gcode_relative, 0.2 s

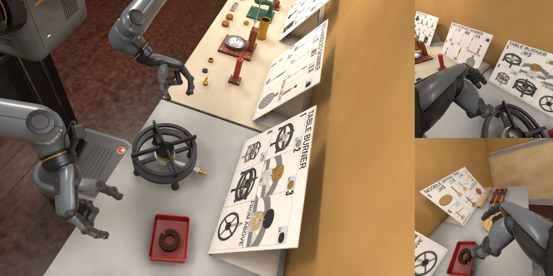R 480 -470 978, 75 9 -65, 2 -99 -11, 47, tips 17 3 124, 27 89 125, 6 44 75, -13 40 67. L 510 -63 982, 49 -54 -69, -72 -69 2, 55, tips 16 -11 124, 27 -82 125, 6 -82 125, -13 -40 67. Camera 675 -657 1571, -5 61 -79, 96 24 12

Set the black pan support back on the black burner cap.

T1 G91 G1 X-0.1 Y-0.1 Z0.0 A0.0 B0.0 C0.0 S47.1
T2 G91 G1 X4.3 Y16.0 Z4.2 A-0.8 B-1.6 C0.5 S54.6
